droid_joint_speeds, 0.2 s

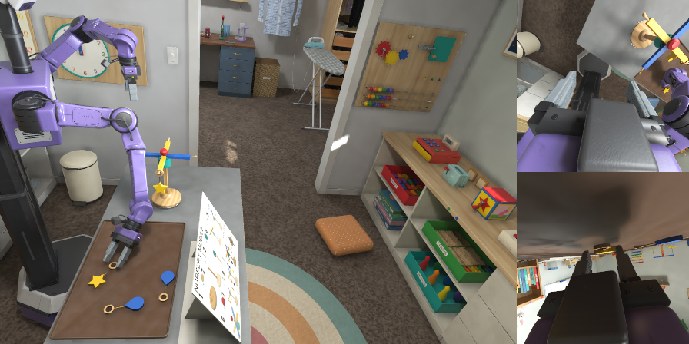R joints 91 10 -30 91 -14 -40 -25, 223 -572 30, -62 -53 -59, 65 -76 0, 46. L joints 132 3 77 79 97 110 -144, 418 -50 452, 0 0 -100, 0 -100 0, 94. Torso joints 816. Base. Camera 230 -1433 992, 45 70 -56, 88 -47 12

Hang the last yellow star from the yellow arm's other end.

[-0.06, 0.04, 0.00, -0.06, -0.01, 0.01, -0.01, 0.51, 0.00, 0.00, 0.00, 0.00, 0.00, 0.00, 0.00, 0.00, 0.000, 0.000, 0.000, 0.00]
